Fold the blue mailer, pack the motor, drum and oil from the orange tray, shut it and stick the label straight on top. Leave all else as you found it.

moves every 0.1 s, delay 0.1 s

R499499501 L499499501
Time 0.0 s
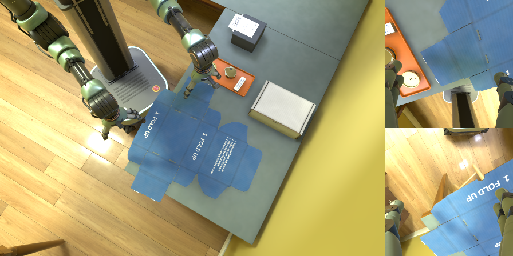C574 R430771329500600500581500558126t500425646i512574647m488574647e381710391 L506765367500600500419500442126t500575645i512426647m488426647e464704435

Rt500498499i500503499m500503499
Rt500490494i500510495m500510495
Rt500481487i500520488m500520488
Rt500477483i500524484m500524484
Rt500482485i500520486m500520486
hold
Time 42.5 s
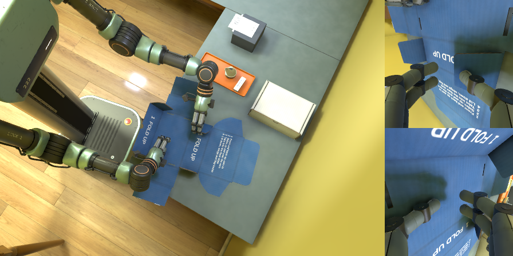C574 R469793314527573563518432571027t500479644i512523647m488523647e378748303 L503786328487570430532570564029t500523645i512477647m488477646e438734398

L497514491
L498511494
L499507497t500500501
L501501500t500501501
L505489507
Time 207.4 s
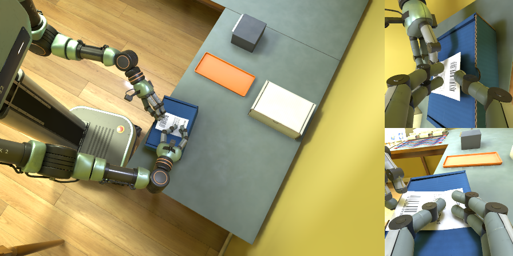C574 R483775326527538588594510467007t500487646i512512647m488511646e397717286 L464771339545549426443580518014t500516645i512485646m488485647e361736401

L500500501
Rm500519505
hold
hold
Rm500520505 L500500500
hold
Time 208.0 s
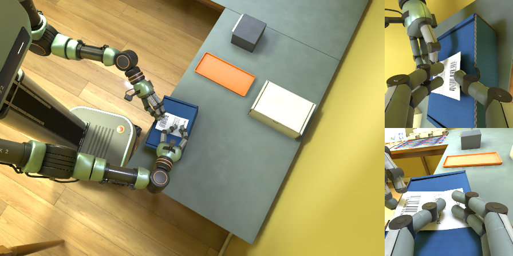C574 R483775326527538588594510467007t500487646i512512647m488511646e397717286 L464771339545549426443580518014t500516645i512485646m488485647e361736401

hold
R499498499 L495498506
R497491500m500520505 L490496513
R485491506 L489492520
R472492511m500498499 L489488525
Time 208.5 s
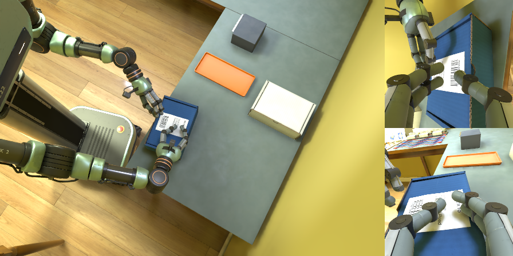C574 R481773327527539588594511466016t500487646i512512647m488529651e391722288 L462770344545550426443580519014t500516645i512485646m488485647e358735407

R471500510m500486496 L492483533
R481507506m500484496 L497478539
R493510502m500488497 L503479539
R499509500500500500500 L506483535
R500505499 L504489522
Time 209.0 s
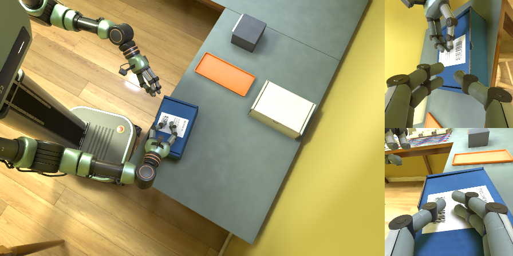C574 R473775330528539588594510466008t500487646i512512647m488512646e383728292 L461760363545550426443580519014t500516645i512485646m488485647e361730435

hold
R496498499
R496493500
R487490504
R474491508
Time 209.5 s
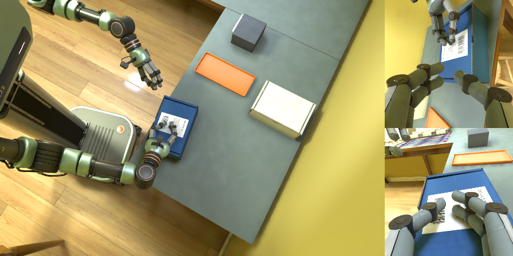C574 R471774331527539588594510466008t500487646i512512647m488512647e380729293 L462759365545549426443580518014t500516645i512485646m488485647e362729439

R473499509
R482508506
R493510502
R498509499
hold
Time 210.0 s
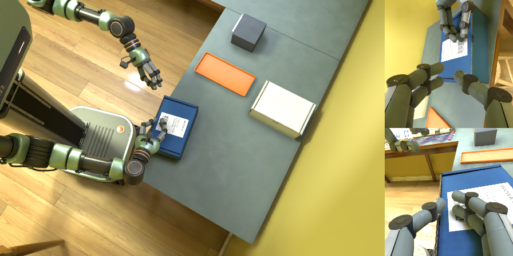C574 R464776334528539588594510466007t500487646i512512647m488511646e372732296 L462759365545549426443580518014t500516645i512485646m488485647e362729439

hold
R498498499m500502501
R498492498
R496484493m500502501
R494479486m500501500
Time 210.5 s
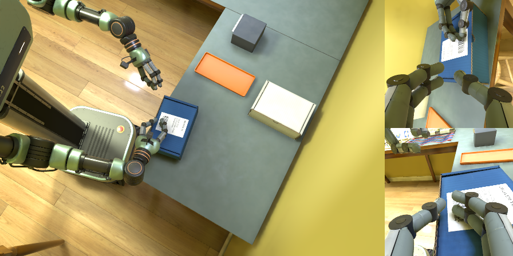C574 R464774333527539588594510466008t500487646i512512647m488512647e372732296 L462759365545549426443580518014t500516645i512485646m488485647e362729439

R494484487
R497493495
hold
hold
hold
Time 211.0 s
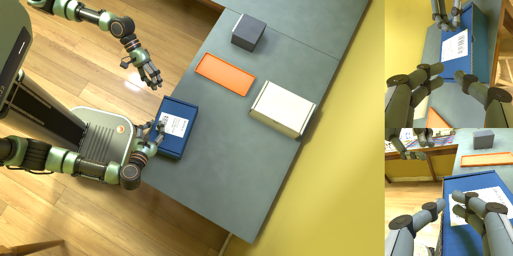C574 R462769329527539588594511466008t500487646i512512647m488512647e369733295 L462759365545549426443580518014t500516645i512485646m488485647e362729439

L499499500
hold
L498498500
hold
L498499500
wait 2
R491491485t500494500i500506500m500506500 L499494506t500507500i500493500m500493500
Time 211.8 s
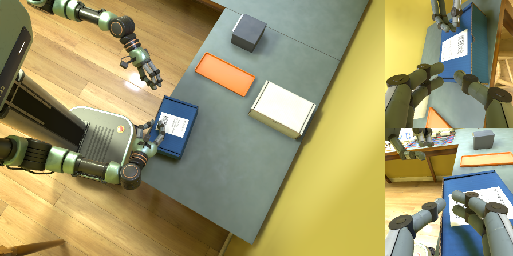C574 R462769329527539588594511466008t500487646i512512647m488512647e369733295 L461759365545549426443580518014t500516645i512485646m488485647e361729439

R483483471t500485500i500515500m500514500 L500489512t500515500i500485500m500485500
R478480465t500480500i500520500m500520500 L500487515t500517500i500483500m500483500
R479480466 L499488515
R480480466 L500488516
R481481469 L501488514
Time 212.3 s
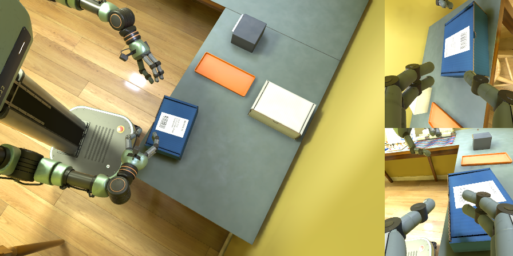C574 R453760314528539588593510466046t500468646i512531647m488531647e359735282 L462754372545549426443580519047t500533646i512469646m488468647e366720455

R488488481 L500493508
hold
hold
hold
hold
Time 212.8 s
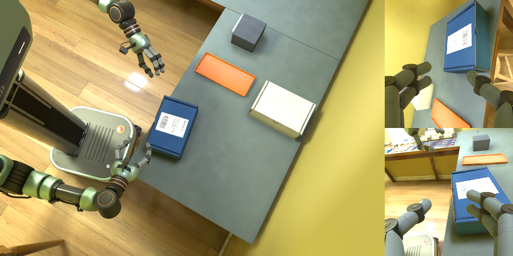C574 R449756307527539588594511466050t500466646i512533647m488533647e356735277 L462751375545549426443580518050t500534646i512467646m488467647e368717459

L499499500
hold
hold
hold
hold
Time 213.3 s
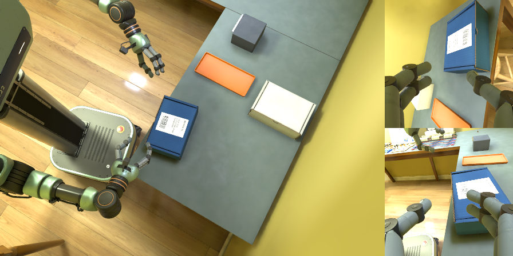C574 R449756307527539588594511466050t500466646i512533647m488533647e356735277 L462751375545549426443580518050t500534646i512467646m488467647e368717459

hold
hold
hold
hold
hold
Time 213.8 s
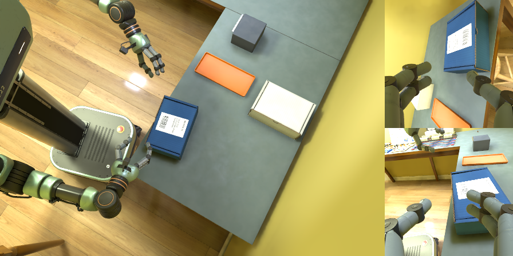C574 R449756307527539588594511466050t500466646i512533647m488533647e356735277 L462751375545549426443580518050t500534646i512467646m488467647e368717459

done
